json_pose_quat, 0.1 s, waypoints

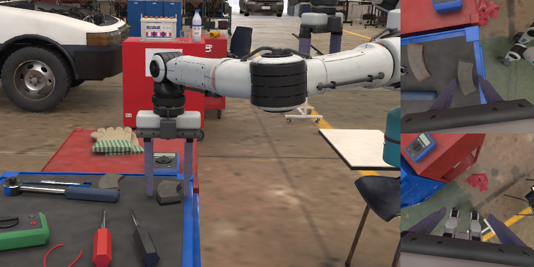R 373 5 1094, 0 0 -100, 0 -100 0, 128. L 408 502 902, 0 0 -100, -71 -71 0, 66. Camera -395 1247 1319, 67 -70 -26, -72 -70 2
{"right": {"position": [0.373, 0.005, 1.094], "rotation": [0.000, -1.000, 0.000, 0.000], "gripper": 0.128}, "left": {"position": [0.408, 0.502, 0.902], "rotation": [0.001, 0.924, -0.383, 0.000], "gripper": 0.066}}

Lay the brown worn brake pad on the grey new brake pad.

{"left": {"position": [0.409, 0.502, 0.914], "rotation": [0.000, 0.923, -0.385, 0.000]}}
